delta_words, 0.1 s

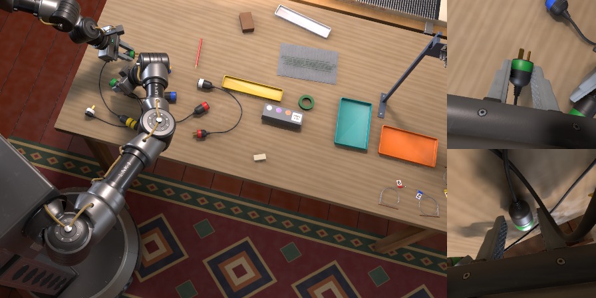R -285 1537 788, -56 81 18, -50 -16 -85, 41. L -258 1511 895, 58 81 10, -6 16 -99, 27. Base. Camera 1571, 5 94 34, 100 -5 0

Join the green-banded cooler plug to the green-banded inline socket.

R left 4 down 9 away 1 tipaway 0 L right 0 close 27
